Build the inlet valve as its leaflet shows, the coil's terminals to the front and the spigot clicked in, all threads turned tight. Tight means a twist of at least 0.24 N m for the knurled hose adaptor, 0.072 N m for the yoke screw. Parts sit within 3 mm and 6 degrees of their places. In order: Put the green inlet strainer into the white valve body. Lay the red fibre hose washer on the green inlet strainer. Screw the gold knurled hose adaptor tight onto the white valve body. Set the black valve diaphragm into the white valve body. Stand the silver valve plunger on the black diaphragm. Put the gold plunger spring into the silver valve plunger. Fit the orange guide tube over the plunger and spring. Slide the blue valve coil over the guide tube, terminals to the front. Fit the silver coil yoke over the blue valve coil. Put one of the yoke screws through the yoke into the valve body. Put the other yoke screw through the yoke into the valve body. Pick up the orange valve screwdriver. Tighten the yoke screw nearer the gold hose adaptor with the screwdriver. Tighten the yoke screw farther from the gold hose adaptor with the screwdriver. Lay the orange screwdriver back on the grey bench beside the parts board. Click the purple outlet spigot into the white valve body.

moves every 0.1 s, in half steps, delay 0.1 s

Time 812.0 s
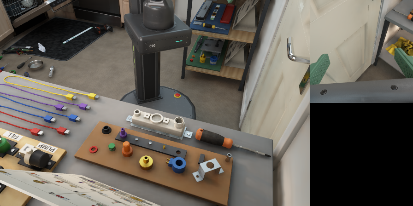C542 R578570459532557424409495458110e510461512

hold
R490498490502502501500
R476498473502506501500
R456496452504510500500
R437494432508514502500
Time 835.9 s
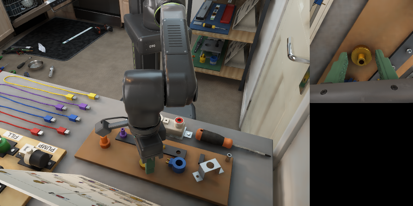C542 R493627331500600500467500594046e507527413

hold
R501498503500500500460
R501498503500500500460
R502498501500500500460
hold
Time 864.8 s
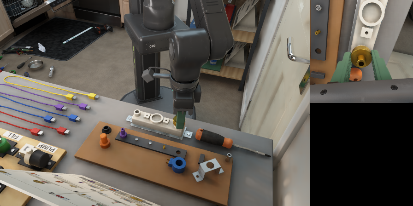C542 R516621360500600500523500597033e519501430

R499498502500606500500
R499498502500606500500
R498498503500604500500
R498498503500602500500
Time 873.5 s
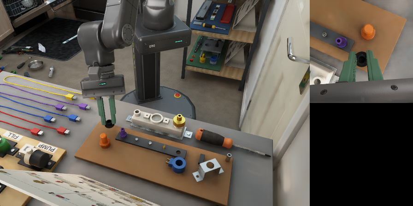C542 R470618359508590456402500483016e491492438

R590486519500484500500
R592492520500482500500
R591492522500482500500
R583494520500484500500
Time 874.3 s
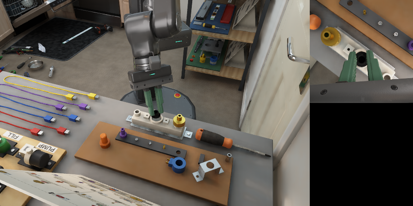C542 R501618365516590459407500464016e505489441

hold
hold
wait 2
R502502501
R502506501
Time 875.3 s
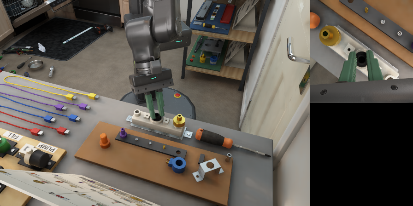C542 R501620365516590459407500464016e505490440

R502504501
hold
hold
R502496501
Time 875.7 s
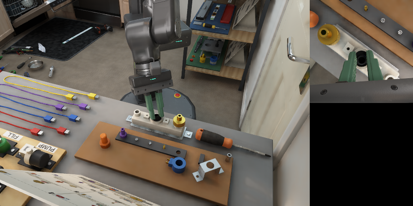C542 R501621365516590459407500464016e505490439

R502490501
R502484501
R502484501
R501490503
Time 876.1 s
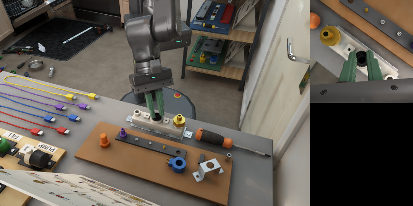C542 R501619365516590459407500464016e505489441

hold
hold
hold
R500500500509500505500
R500500500518500508500
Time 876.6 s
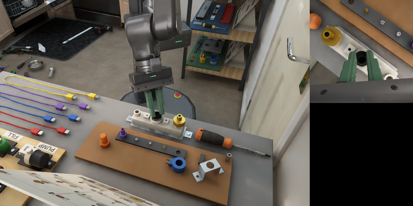C542 R501618365515591461407500464016e506489440

R502500501522500510500
R501500503520500509500
R501506503513500505500
R499510502
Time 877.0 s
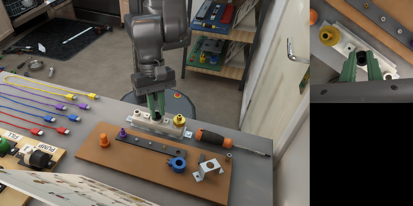C542 R501619365510596474407500464016e508491438

R499512502
R501512503
R501508503
hold
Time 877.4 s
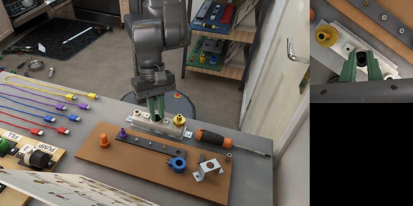C542 R501622365510596475407500464016e508493437

hold
R501498503500500500510
R501498503500500500509
hold
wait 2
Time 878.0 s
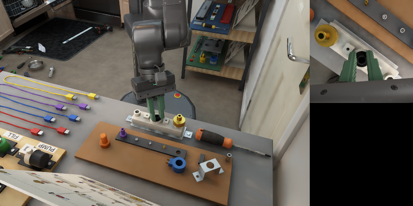C542 R501622365510596475407500464025e508493437

hold
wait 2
R500480500
R503460499500498500497
R520448489498496499500
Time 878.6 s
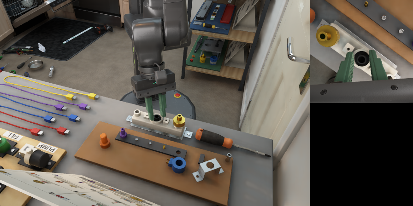C542 R501618364510596475407500464025e508491439

R540448474496494500500
R560468458494492499500
R577488449491488495500
R583498446491486495500
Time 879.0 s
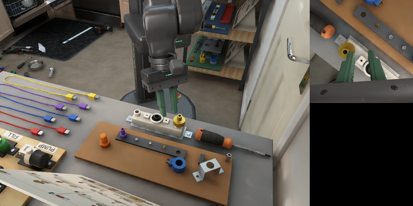C542 R513611356513595471409500458022e513491439

R583496446491488495500
R582496445491488495500
R582498445491486495500
R583498446491486495500
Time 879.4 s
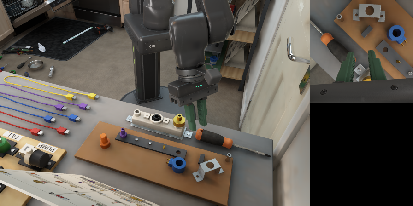C542 R531611343519593468414500449022e520497434

R581500447491488495500
R566510457491490495500
R547524469493492496500
R526530483
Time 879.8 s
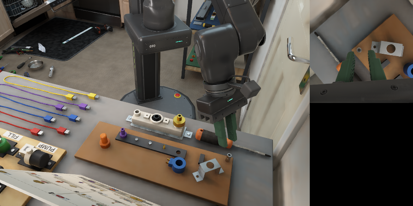C542 R545614333524590465418499442022e527505429

R510528494499498497500
R502516501
hold
hold
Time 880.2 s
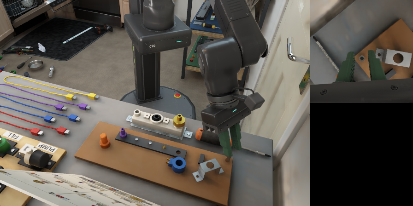C542 R547618332526590465419500442022e527508427

R501510503
R501522503
R499526502
R499520502
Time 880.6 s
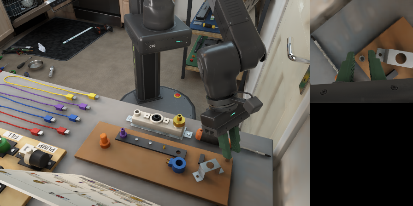C542 R547622332526590465419500442022e528510426

R499516502
R501514503
hold
hold
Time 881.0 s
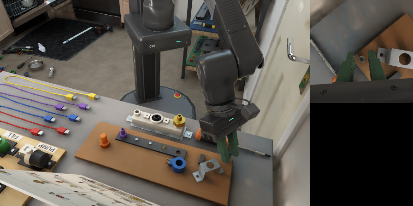C542 R547625332526590465419500442022e528512425

R499498502499500502485
hold
hold
hold
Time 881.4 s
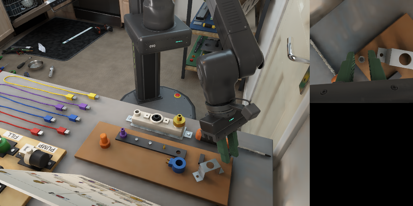C542 R547625332525590464419499442022e528512425

hold
hold
hold
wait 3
R499478502
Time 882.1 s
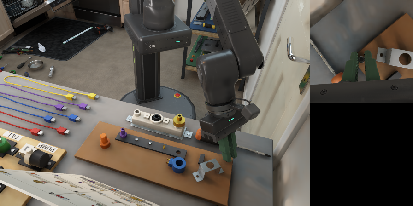C542 R547625332525590464419499442010e528512425

R499454502
R498432503
R491426508500502500500
R465440526500506500500
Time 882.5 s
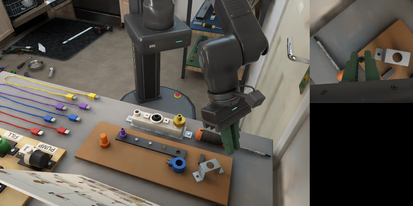C542 R546612333525590464418499442010e527504430

R439462543500508500500
R423482555500512500500
R415494560500514500500
R414498562500514500500
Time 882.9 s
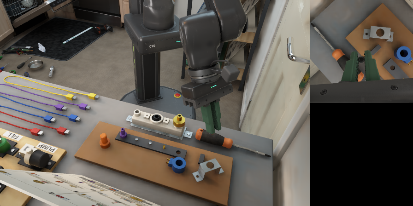C542 R530607344522590462414500449010e519494437

R413498561500512500500
R413500561502514501500
R415500560502514501500
R422504557499512502500
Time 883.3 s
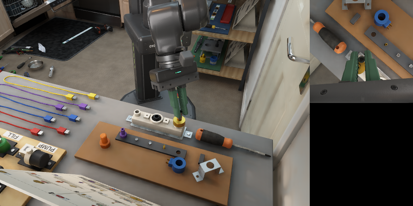C542 R512607357518590460409500458010e510487444

R433510549499510502500
R455520534502508501500
R476528518
R491530508
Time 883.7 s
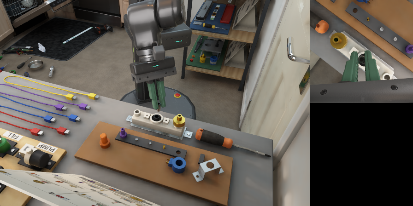C542 R501612365515590459407499463010e506486445

R495526504
R498516503
hold
hold
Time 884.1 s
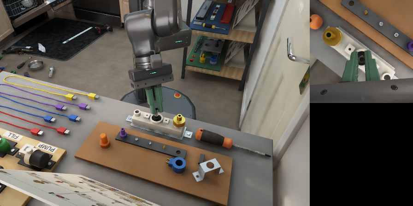C542 R500616365515590459407499463010e505487442

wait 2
R503502502
R503506502
R501512503
R499514502
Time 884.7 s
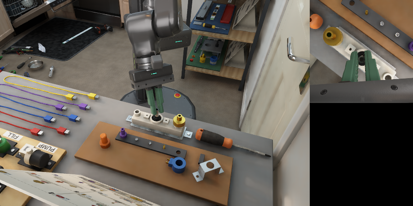C542 R501617365515590459407499463010e506488441

R499512502
hold
R501500503
hold
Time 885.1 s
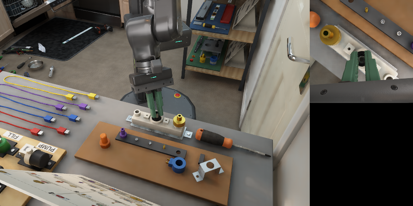C542 R501619365515590459407499463010e505489440

hold
R501498503500500500510
R501498503500502500509
hold
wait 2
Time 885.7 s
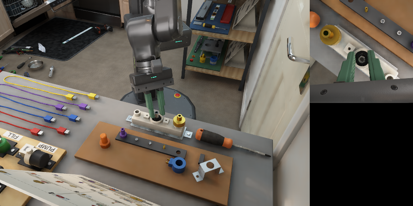C542 R501619365515590459407499464019e506489440

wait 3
R500478500
R502456497502498501500
R505450480511498504500
R508460461523498508500
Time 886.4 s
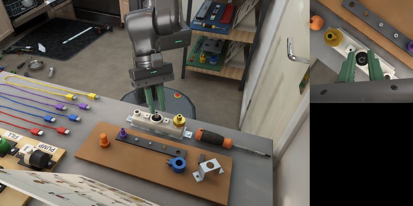C542 R501612363514592463407500463019e506487443

R512480447530498512500
R512496442533498514500
R512504442535498515500
R510510446533498514500
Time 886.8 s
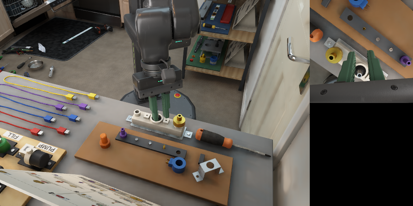C542 R503610352507598483407500462019e509493436

R508526461524498511500
R504542477515500506500
R501542489
R501536498502500501500
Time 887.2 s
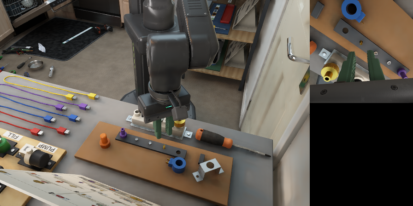C542 R504618344500600500408500461019e513510423

R501520503
hold
hold
hold
R501510503
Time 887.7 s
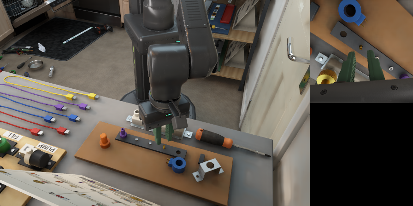C542 R504621344500600500408500461019e513512422

R501522503
R501526503
R501520503
R501510503
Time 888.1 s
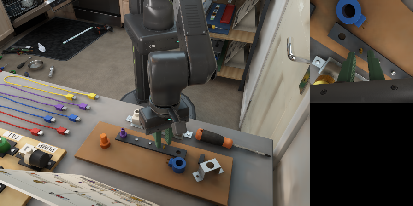C542 R504626344500600500408500461019e513514420

hold
hold
R501498503500500500481
hold
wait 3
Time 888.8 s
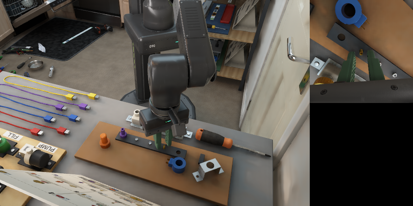C542 R504626344500600500408500461014e513515420

hold
hold
hold
hold
hold
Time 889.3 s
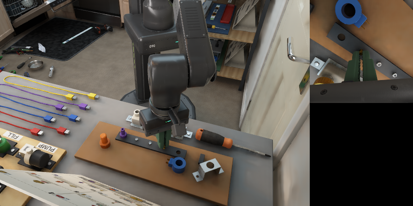C542 R504626344500600500408500461004e513515420

R501482503
R498464508
R494450527
R492448546
R487454567500502500500
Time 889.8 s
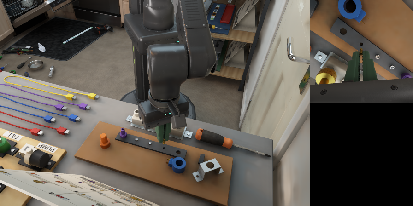C542 R504619348500600500408500461004e512506426

R482464580500504500500
R483474578500504500500
R486482568
R492498546502502501500
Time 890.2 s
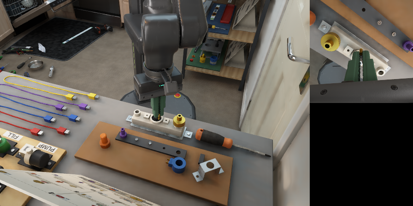C542 R500612364500600499407500463004e510493436

R496510523
R501510507
hold
R501498503
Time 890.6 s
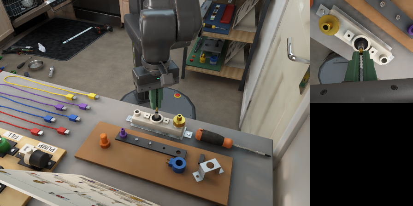C542 R500613368500600500407500464004e510493437

hold
hold
R499500502
R501502503
R501506503
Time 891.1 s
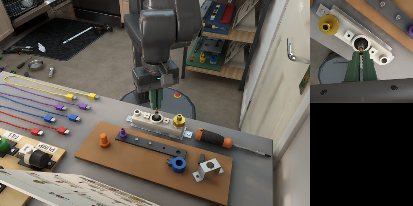C542 R500613368500600500407500464004e510493437

R501510503
R499514502
R499512502
R501506503
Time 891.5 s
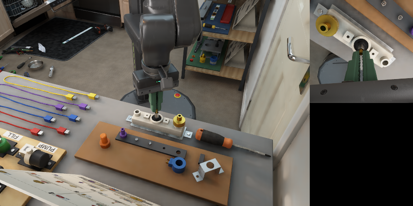C542 R499616368500600500407500464004e510494436

hold
hold
hold
R500498500500500500511
hold
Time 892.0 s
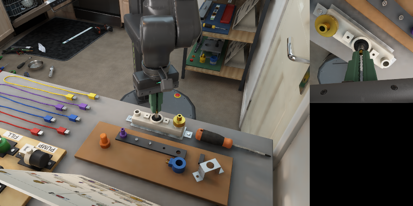C542 R500617368500600500407500464004e510495435

hold
hold
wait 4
R496484500498500499515
R488470493495502497500
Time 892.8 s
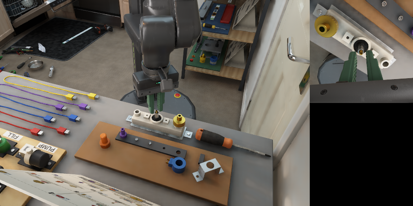C542 R499616368500600500407500464015e510494436

R464472477487506495500
R441482462479510493500
R427492454473514491500
R424494452471514490500
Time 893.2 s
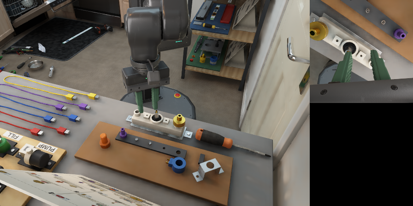C542 R490612362504599488405500469030e503492437

R424496452470514492500
R424496452472514493500
R427496454473512494500
R434498458475510495500
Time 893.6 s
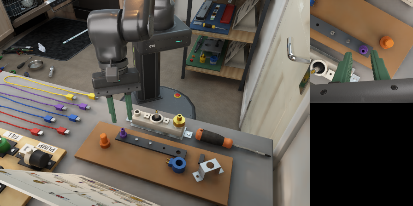C542 R475611352507595470402500478030e495494436

R456508473480508498500
R481518489
R497512498496502500500
hold
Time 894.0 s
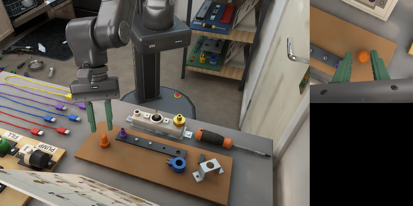C542 R465614346507590457401500484030e489497434

R500498504500500500500
R501498503
hold
R501500503
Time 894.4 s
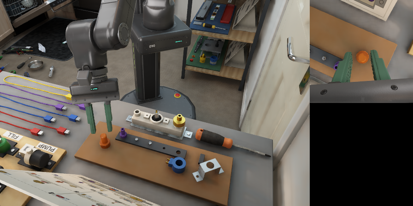C542 R465614346507590457401500484030e488497434

R501512503
R501526503
R502532501
R502530501
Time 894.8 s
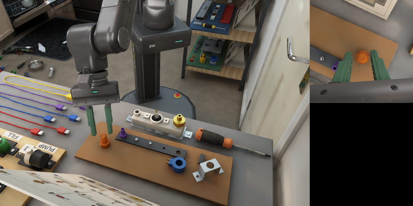C542 R465618346507590457401500484030e488500431

R501524503
R501516503
R501508503
hold
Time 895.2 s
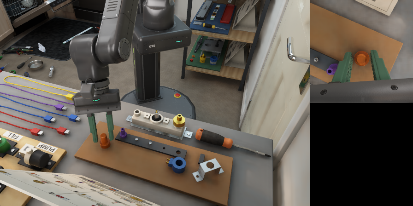C542 R465623346507590457401500484030e488502429

hold
R501498503500500500481
hold
hold
hold
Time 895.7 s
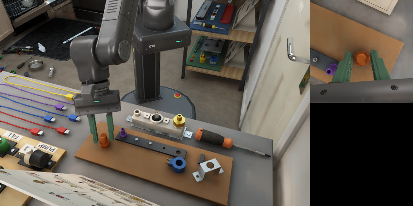C542 R465623346507590457401500484016e488503429

hold
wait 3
R502476501
R502452501
R501432503
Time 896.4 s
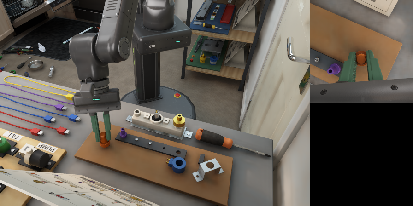C542 R465619345507590457401500484016e488500431

R504422505
R518422513500498500500
R537434523500494500500
R564462537500488500500
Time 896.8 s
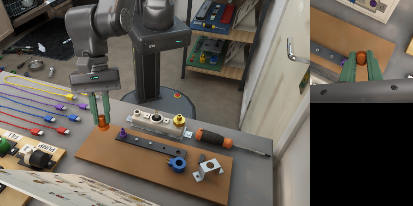C542 R469603348508590457402500482016e491491440

R586484547500484500500
R594496553500484500500
R593498555500484500500
R589500553500486500500
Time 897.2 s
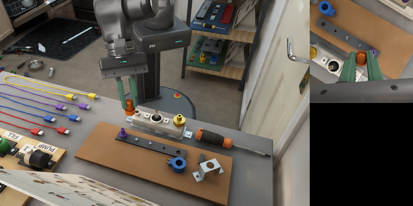C542 R488601358513590458404500471016e500484447

R581504548500486500500
R555520533500490500500
R527536518
R510540506501498498500
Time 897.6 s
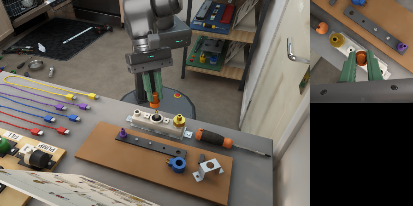C542 R500606365515590459407499464016e505482449

R503534502
R499528502
R499524502
R501512503
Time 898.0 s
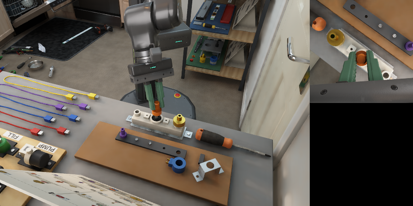C542 R501613365516590459407500464016e505486444

hold
R501498503
hold
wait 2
R501500503
